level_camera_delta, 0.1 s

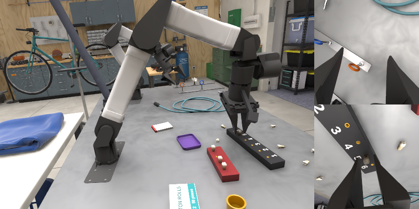R 225 284 530, 1 97 24, -100 1 1, 24. L 104 231 1085, 52 82 -24, -83 41 -39, 75. Camera 326, -3 32 95, 100 9 0

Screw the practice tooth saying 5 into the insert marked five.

R502501501500470500500 L500500500500500500500
